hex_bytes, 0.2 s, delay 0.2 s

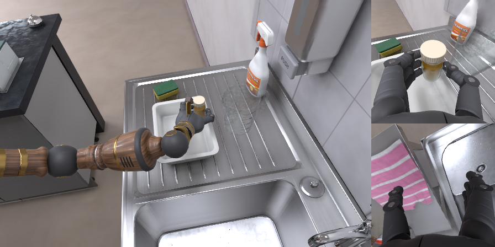R -74 622 -373, 0 100 0, 17 0 99, 126, tips 0 -75 145, 23 74 147, 0 74 147, -23 74 147. L -2 614 561, 31 38 87, 94 2 -34, 40, tips 0 27 144, 23 -27 146, 0 -30 146, -23 -29 147. Camera 1735, -7 77 63, 100 8 0

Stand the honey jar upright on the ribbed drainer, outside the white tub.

8008008008008008000008008008008008008008008008008008008007F1A517BE66C7F98B5CD2800800800800800800800800800800800800
